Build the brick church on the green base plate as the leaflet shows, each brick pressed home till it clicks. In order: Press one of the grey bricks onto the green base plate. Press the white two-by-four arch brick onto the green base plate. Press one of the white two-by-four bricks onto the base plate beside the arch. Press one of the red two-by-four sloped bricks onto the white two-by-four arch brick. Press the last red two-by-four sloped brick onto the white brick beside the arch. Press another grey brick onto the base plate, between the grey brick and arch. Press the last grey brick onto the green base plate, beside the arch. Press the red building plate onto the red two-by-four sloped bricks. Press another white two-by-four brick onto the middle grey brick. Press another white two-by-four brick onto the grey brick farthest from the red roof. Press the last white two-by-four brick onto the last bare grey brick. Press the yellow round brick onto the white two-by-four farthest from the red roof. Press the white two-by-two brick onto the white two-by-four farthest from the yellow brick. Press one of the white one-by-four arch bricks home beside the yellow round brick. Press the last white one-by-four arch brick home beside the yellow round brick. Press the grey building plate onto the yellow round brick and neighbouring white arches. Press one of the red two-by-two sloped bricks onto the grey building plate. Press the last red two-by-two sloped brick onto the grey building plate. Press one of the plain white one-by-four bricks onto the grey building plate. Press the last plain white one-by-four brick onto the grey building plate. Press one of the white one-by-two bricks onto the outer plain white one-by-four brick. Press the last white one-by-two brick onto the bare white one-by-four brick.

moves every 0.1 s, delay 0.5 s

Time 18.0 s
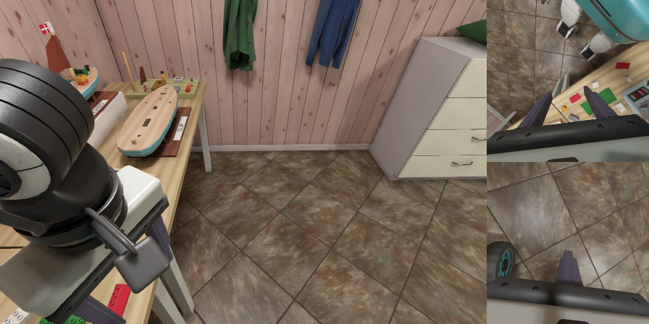C541 R601754255521594525595474517000e574617224 L463590282496600507455504411080e392520268 E487541

E502501
E518505
E548513
E581523
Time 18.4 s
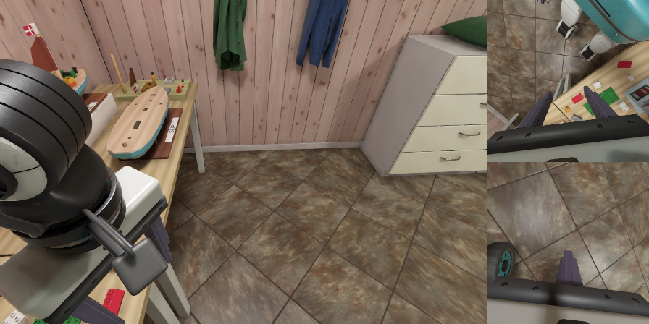C541 R601754255521594525595474517000e574617225 L463590282496600507455504411080e391520267 E487541

E605530
E612532
E600528
E572520
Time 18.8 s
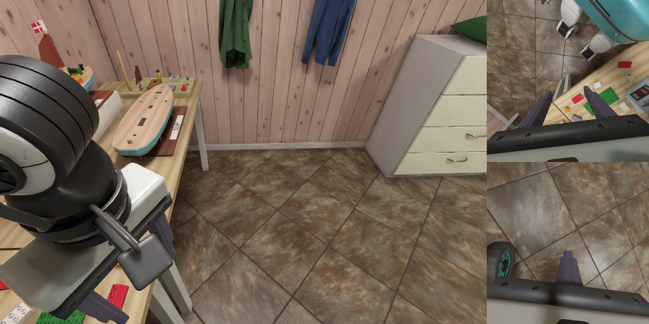C542 R602754247523594523596474510000e573617219 L467589285497600507448504415080e394519275 E491542

hold
hold
hold
hold
